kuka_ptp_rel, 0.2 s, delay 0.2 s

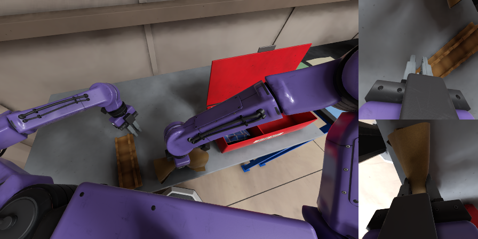R joints 132 1 61 124 -47 -56 1, 272 35 73, 0 0 -100, 91 42 0, 36. L joints 96 82 79 127 -46 -93 -42, 367 246 88, -14 -31 -94, -92 39 1, 16. Torso joints 747. Base. Head 9 56. Camera 121 11 601, 55 8 -83, 15 -99 0

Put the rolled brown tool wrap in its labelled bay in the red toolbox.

R: PTP_REL {A1 1.12, A2 1.26, A3 1.16, A4 0.10, A5 2.33, A6 -1.74, A7 -0.65}
R: GRIP(33.1)
